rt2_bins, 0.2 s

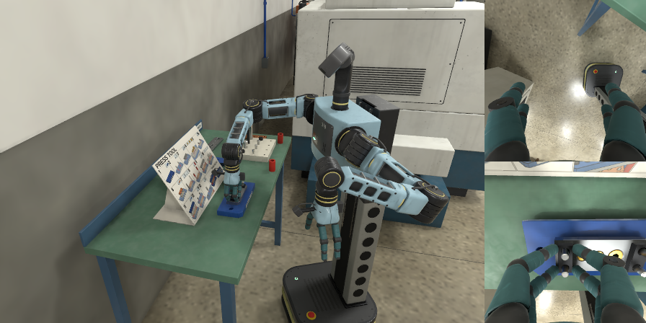R 484 -26 917, 0 1 -100, -41 -91 -1, 19, tips 19 -17 130, 19 18 131, -19 18 130, -19 -18 130. L 299 482 1080, 0 0 -100, 0 -100 0, 112, tips 19 66 131, 19 -66 131, -19 -66 131, -19 66 131. Base. Camera 635 1180 1738, -14 -87 -47, -98 17 -3

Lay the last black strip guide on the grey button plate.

0 128 128 137 128 128 128 189 128 122 128 128 134 128 128 134 128 128 122 128 128 128 128 128 128 128 0 128 128 128 128 128 128 128 128 128 128 128 128 128 128 128
